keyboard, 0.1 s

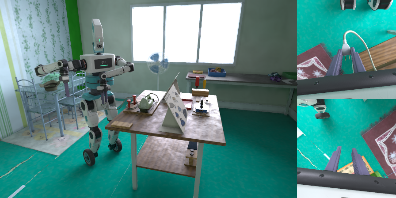R -673 461 1479, 1 100 0, 47 0 -88, 34. L -424 607 1690, 0 100 -4, 59 3 81, 26. Base. Camera 679, 0 32 95, 100 0 0

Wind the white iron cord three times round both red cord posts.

L> d4 f1 s7 x10
